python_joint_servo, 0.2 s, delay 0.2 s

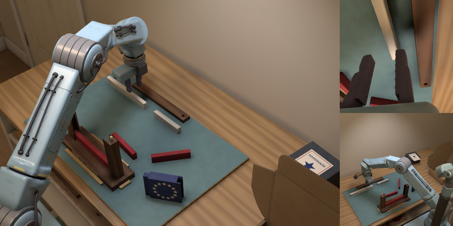R joints -20 51 11 68 -30 73 101, 637 275 88, 0 0 -100, 100 0 0, 30. Torso joints 489. Camera -36 -721 1026, 46 58 -67, 75 -66 -6
arm.servo_j([-0.346, 0.882, 0.195, 1.191, -0.525, 1.282, 1.765])
arm.gripper.move(0.030)
torso.move(0.489)

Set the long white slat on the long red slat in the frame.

arm.servo_j([-0.353, 0.908, 0.190, 1.137, -0.533, 1.309, 1.750])
